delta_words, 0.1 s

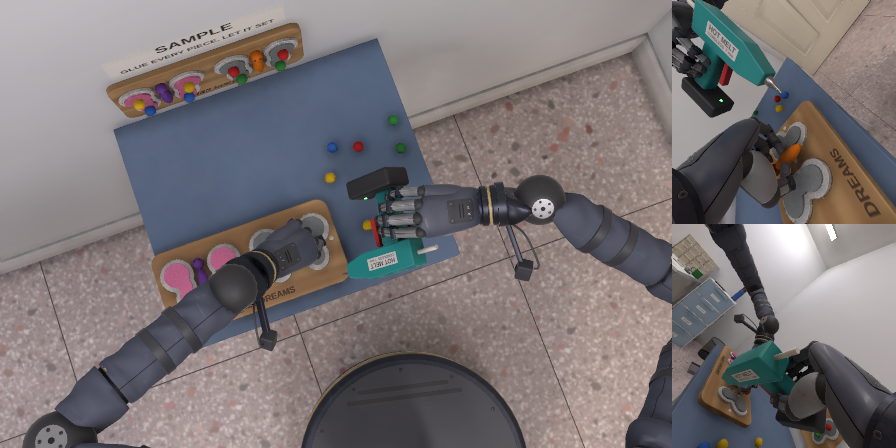R 83 1220 175, -71 70 6, -69 -69 -22, 22, tips 16 26 125, 22 64 125, 5 63 125, -12 62 122, -28 60 109. L -76 1355 159, -12 94 32, -93 0 -36, 4, tips 18 -33 107, 18 -59 108, 7 -45 63, -11 -43 56, -22 -42 51. Base. Camera 2164, 0 99 14, 100 0 0

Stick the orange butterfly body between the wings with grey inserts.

R up 1 tipaway 0 close 15t498534486i499484494m500492496r500495498l500498499 L down 3 tipaway 0 close 4t500495497i501507496m500500500r500500500l501500500 B500500500
